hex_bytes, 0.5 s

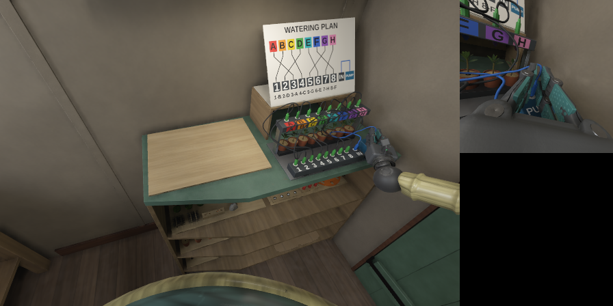R 581 531 648, 25 -2 97, 97 0 -25, 10. Base. Camera 1509, 0 70 72, 100 0 0

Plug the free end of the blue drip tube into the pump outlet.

7EF7FD804800800800FFF800800800
